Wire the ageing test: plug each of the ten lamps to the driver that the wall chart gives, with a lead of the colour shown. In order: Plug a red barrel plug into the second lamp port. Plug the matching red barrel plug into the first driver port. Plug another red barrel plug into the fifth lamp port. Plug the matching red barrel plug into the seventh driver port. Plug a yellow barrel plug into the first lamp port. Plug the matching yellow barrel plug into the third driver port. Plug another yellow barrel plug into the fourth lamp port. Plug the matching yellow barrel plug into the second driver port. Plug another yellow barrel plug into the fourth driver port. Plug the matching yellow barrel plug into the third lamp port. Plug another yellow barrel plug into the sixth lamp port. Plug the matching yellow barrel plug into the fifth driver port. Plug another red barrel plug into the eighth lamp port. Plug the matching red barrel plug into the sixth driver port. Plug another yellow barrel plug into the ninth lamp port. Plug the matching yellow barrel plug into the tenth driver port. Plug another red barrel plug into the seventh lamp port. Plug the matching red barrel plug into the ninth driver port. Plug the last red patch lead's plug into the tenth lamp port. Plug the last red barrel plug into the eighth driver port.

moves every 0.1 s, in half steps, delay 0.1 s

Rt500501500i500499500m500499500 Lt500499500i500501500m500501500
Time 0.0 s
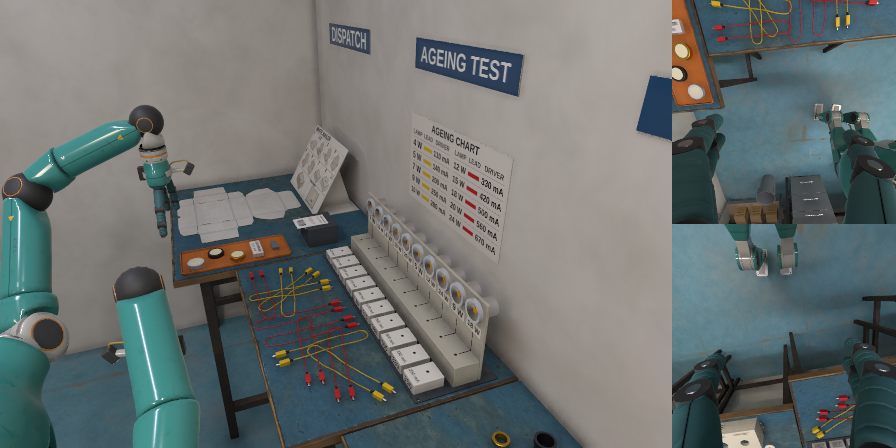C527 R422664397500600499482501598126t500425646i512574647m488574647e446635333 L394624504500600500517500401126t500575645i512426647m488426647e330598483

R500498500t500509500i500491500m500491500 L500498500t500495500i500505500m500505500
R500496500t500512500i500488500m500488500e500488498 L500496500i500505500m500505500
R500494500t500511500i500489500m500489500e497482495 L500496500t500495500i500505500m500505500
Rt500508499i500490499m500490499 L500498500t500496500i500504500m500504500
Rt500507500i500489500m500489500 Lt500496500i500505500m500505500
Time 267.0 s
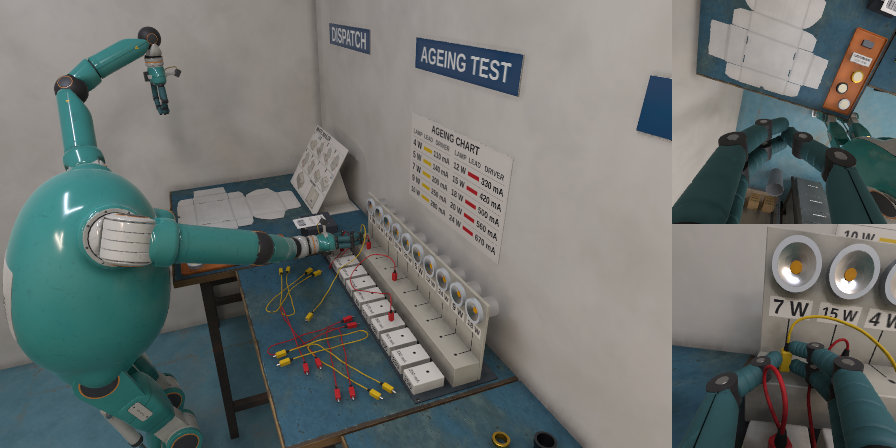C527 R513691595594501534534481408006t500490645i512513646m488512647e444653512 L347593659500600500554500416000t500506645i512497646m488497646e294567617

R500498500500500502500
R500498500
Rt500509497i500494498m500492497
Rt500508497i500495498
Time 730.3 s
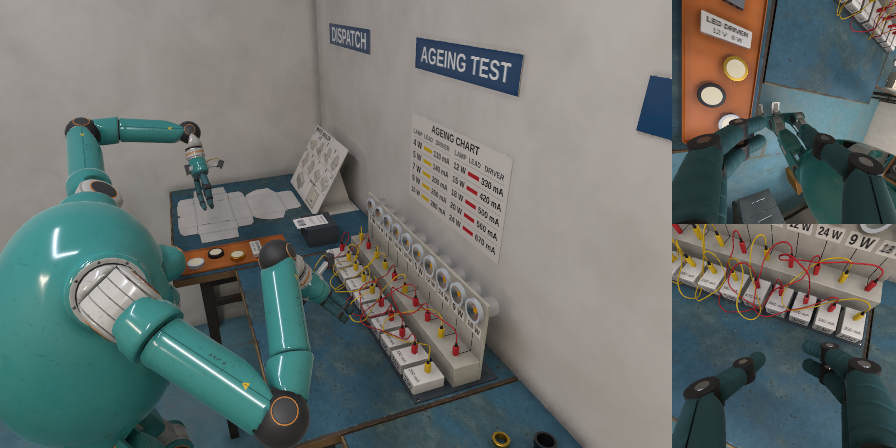C527 R495670466546582534566494425040t500471645i512528647m488528647e473657380 L394652587525586455541449424040t500529645i512472647m488472647e313592582

hold
hold
hold
hold
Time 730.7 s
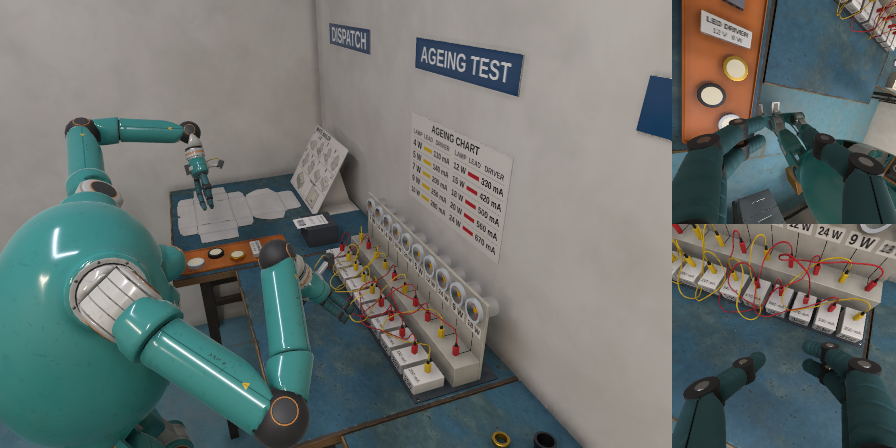C527 R495670466546582534566494425040t500471645i512528647m488528647e473657380 L394652587525586455541449424040t500529645i512472647m488472647e313592582

hold
hold
hold
hold
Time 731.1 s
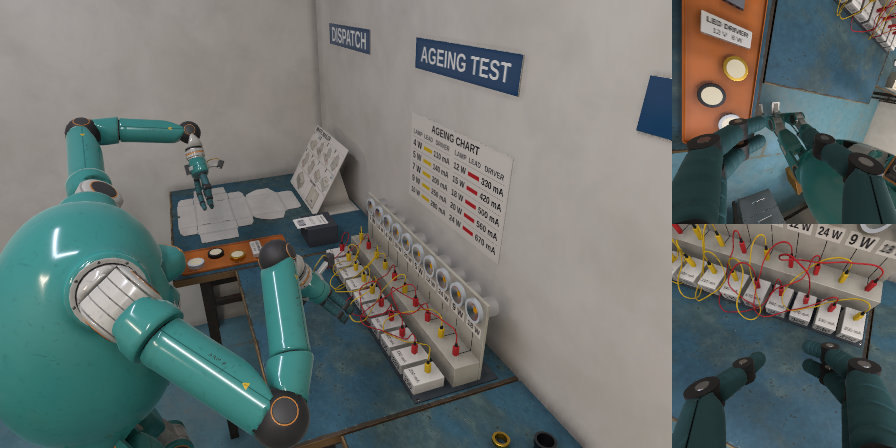C527 R495670466546582534566494425040t500471645i512528647m488528647e473657380 L394652587525586455541449424040t500529645i512472647m488472647e313592582

done
